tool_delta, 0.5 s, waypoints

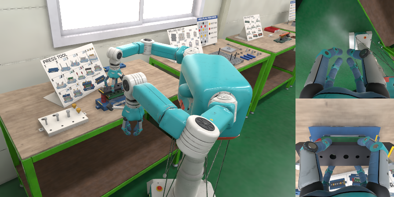R -155 692 1224, 0 100 0, -100 0 7, 76, tips 0 -46 123, 45 0 123, 0 43 123, -43 0 123. L -20 587 696, -1 100 0, -70 -1 72, 19, tips 0 16 123, 16 0 123, 0 -16 123, -16 0 123. Base. Camera 801, 4 53 85, 100 -7 0

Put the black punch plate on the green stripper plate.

R500499500500500500516t500491500i509500500m500511500r489500500 L500499500500500500499t500499500i500500500m500500500r500500500 B500500500
